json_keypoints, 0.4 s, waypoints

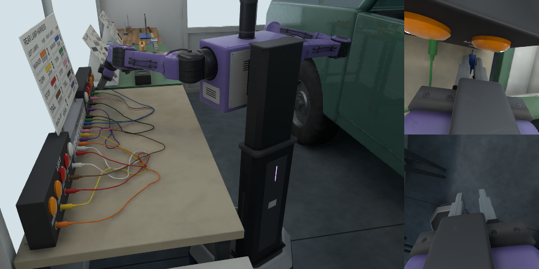R 399 -411 118, 42 0 -91, -1 -100 0, 30. L 723 369 46, 39 37 -84, 89 -40 23, 12. Base. Camera -928 889 626, 73 -51 -46, -57 -82 0
{"right": {"points": [347.6, -411.1, 227.1, 398.7, -386.3, 118.5, 398.4, -435.8, 118.3]}, "left": {"points": [676.6, 324.4, 147.4, 737.0, 362.6, 49.7, 708.6, 375.5, 42.4]}, "base": [0.0, 0.0, 0.000]}

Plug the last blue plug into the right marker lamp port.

{"right": {"points": [347.7, -411.2, 227.0, 398.8, -386.4, 118.5, 398.4, -435.9, 118.2]}, "left": {"points": [685.9, 345.6, 147.1, 741.1, 386.2, 48.0, 723.3, 394.3, 43.5]}}
